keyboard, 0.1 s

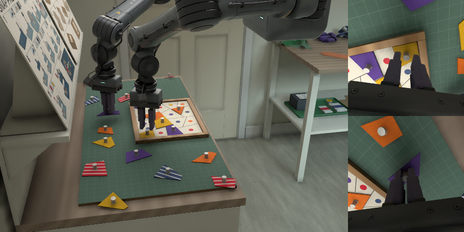R -237 593 1259, -1 100 0, -94 -1 34, 11. L -93 593 1130, -1 100 0, -97 -1 23, 21. Base. Camera 1499, 0 44 90, 100 1 0

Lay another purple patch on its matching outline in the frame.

R> d6 r5 s2 q2 x11 L> d9 r3 s6 e2
